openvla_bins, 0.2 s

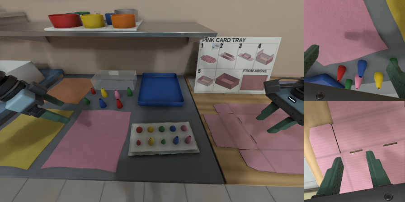R 375 72 328, -1 71 70, 2 -70 71, 38. L -331 36 372, 34 50 79, -68 -45 58, 110. Base. Head 2 44. Camera 393, 0 -72 -70

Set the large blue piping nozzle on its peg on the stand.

128 128 128 128 128 128 88 142 125 140 120 112 111 255 128 128 128 128 128
